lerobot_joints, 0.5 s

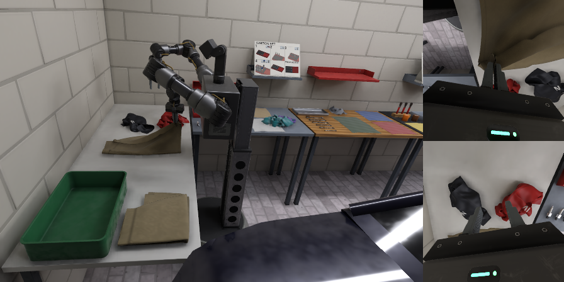R joints 145 54 -140 102 -84 18 10, 470 -520 1082, 7 -16 -99, -91 -41 0, 50. L joints 118 -19 -101 111 -53 12 120, 295 -144 974, -4 -17 -99, 97 -24 0, 5. Torso joints 705. Base. Camera 225 1370 1626, -10 -88 -46, -99 8 7
{"right_j1.pos": 144.8, "right_j2.pos": 54.4, "right_j3.pos": -140.5, "right_j4.pos": 101.8, "right_j5.pos": -84.4, "right_j6.pos": 17.8, "right_j7.pos": 10.5, "right_grip.pos": 46, "left_j1.pos": 117.7, "left_j2.pos": -18.7, "left_j3.pos": -100.9, "left_j4.pos": 110.9, "left_j5.pos": -53.0, "left_j6.pos": 12.5, "left_j7.pos": 119.7, "left_grip.pos": 4, "t1.pos": 704.8, "forward.pos": 0.0, "left.pos": 0.0, "turn_left.pos": 0.0}

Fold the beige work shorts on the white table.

{"right_j1.pos": 147.0, "right_j2.pos": 55.0, "right_j3.pos": -143.0, "right_j4.pos": 102.5, "right_j5.pos": -84.0, "right_j6.pos": 18.1, "right_j7.pos": 10.4, "right_grip.pos": 46, "left_j1.pos": 117.6, "left_j2.pos": -16.9, "left_j3.pos": -101.0, "left_j4.pos": 112.6, "left_j5.pos": -53.4, "left_j6.pos": 11.9, "left_j7.pos": 121.4, "left_grip.pos": 4, "t1.pos": 704.1, "forward.pos": 0.1, "left.pos": 0.0, "turn_left.pos": -2.7}
